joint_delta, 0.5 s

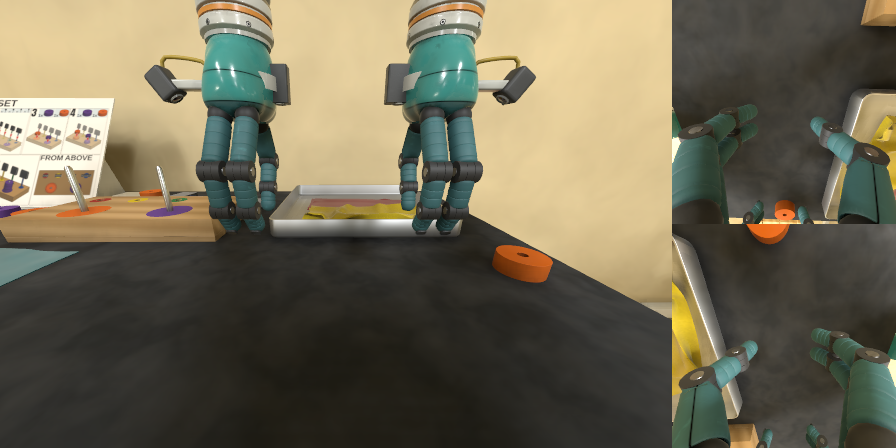R joints 101 54 -62 115 93 -97 -97, 431 -92 87, -1 0 -100, -100 0 1, 59, tips 0 -39 145, 12 38 146, -12 37 147. L joints 104 54 -65 114 -86 95 83, 430 86 87, -2 1 -100, 100 -2 -2, 59, tips 0 39 145, 12 -37 146, -12 -37 146. Torso joints 406. Base. Head 0 20. Camera 192 0 155, 94 0 -34, 0 -100 0

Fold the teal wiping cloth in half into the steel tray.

R500499500499500500500501t500499500i500500500m500500500 L500500500500500500499501t500500500i500500500m500500500 B492561500
